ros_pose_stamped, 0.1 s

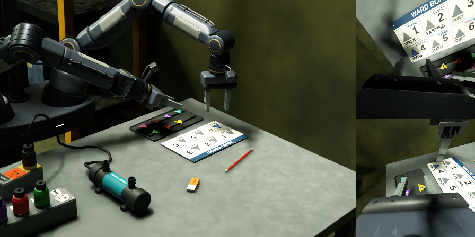R 444 354 77, 11 87 -49, 99 -12 0, 44. L 549 453 80, 0 0 -100, -40 -92 0, 55. Camera 1874 -747 908, -71 55 -44, 60 80 3
right_pose: {position: {x: 0.4436, y: 0.3543, z: 0.0771}, orientation: {x: -0.647, y: -0.570, z: -0.378, w: 0.336}}
right_gripper: {position: 0.0442}
left_pose: {position: {x: 0.5494, y: 0.4528, z: 0.0801}, orientation: {x: -0.979, y: 0.202, z: -0.002, w: 0.002}}
left_gripper: {position: 0.0554}

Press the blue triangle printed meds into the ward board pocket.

right_pose: {position: {x: 0.4438, y: 0.3545, z: 0.0769}, orientation: {x: -0.647, y: -0.570, z: -0.378, w: 0.336}}
left_pose: {position: {x: 0.5490, y: 0.4525, z: 0.0957}, orientation: {x: -0.979, y: 0.202, z: -0.001, w: 0.002}}
